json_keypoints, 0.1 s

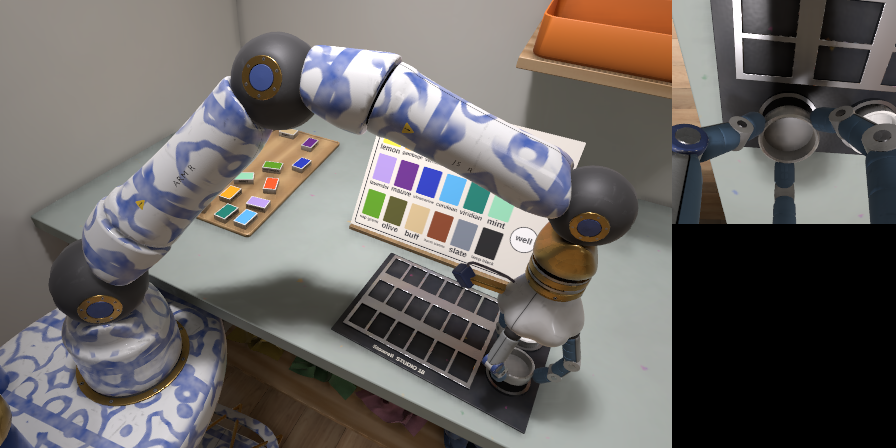R 196 -515 44, 0 -1 -100, 81 -58 0, 43, tips 0 -25 146, 27 16 148, -27 16 148. Base. Camera -199 -407 540, 72 26 -64, 37 -93 4
{"arm": {"points": [196.7, -513.9, 163.8, 170.5, -496.7, 43.8, 221.9, -533.5, 43.9], "thumb": [0.0, -25.1, 146.5], "index": [27.4, 16.1, 147.9], "middle": [-27.4, 16.3, 147.8]}, "base": [0.0, 0.0, 0.000]}

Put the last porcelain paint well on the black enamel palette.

{"arm": {"points": [196.8, -513.2, 163.4, 176.6, -500.9, 43.3, 215.9, -529.1, 43.6], "thumb": [0.0, -20.6, 145.0], "index": [22.6, 13.1, 146.7], "middle": [-22.7, 13.1, 146.5]}}
